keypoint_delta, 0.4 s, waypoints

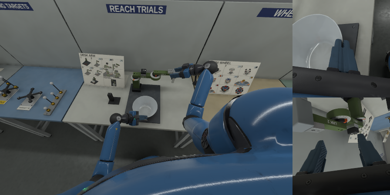R 196 509 574, -67 58 47, -58 0 -82, 62. L -9 723 336, 77 55 31, -1 50 -87, 3. Base. Camera 811, 0 81 58, 100 0 0

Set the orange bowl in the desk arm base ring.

R500500500 L500498501500519468500482532 B500500500
